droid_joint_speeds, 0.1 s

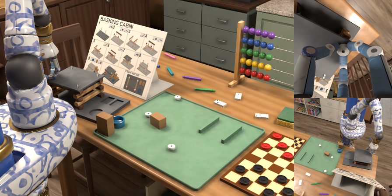R joints -33 29 -4 115 3 36 -51, 423 206 129, 0 0 -100, 21 98 0, 19, tips 0 -17 146, 16 8 146, -14 10 146. Torso joints 532. Base. Camera -786 -801 840, 79 37 -48, 41 -91 -4

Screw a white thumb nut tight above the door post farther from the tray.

[0.00, 0.00, 0.00, 0.00, 0.00, 0.00, 0.00, 0.97, 0.000, 0.031, -0.014, -0.025, -0.009, -0.020, 0.023, -0.017, -0.019, 0.000, 0.000, 0.000, 0.00]
